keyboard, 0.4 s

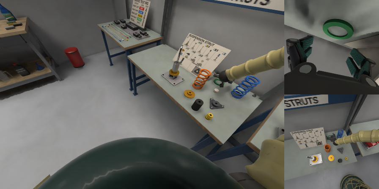R 713 596 687, 56 57 60, -73 0 69, 105. Base. Camera 661, 0 77 64, 100 0 0

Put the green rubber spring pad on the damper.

> d1 f29 w5
